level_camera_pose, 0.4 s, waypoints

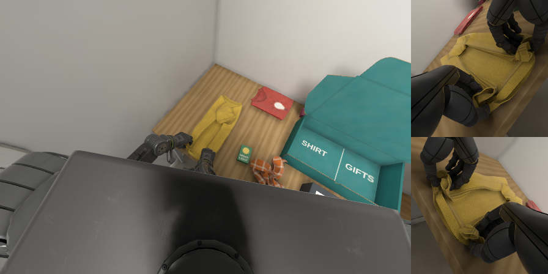R -3 664 182, 1 100 7, 18 -7 98, 12, tips 14 31 102, 18 54 104, 3 57 104, -11 55 102, -23 56 92. L -96 664 248, 6 100 5, -78 8 -62, 13, tips 14 -30 102, 18 -55 104, 3 -57 104, -11 -55 102, -23 -56 92. Base. Camera 1478, 0 91 41, 100 0 0
R499666296501600507518493598012t500500500i500500500m500500500r500500500l500500500 L476666312506600505422508438013t500500500i500500500m500500500r500500500l500500500 B500500500

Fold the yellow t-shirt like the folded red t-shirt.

R500667296501600507518493598008t500503499i500496500m500497500r500497500l500497500 L477667312506600505422507438000t500493498i500506499m500504500r500503500l500502499
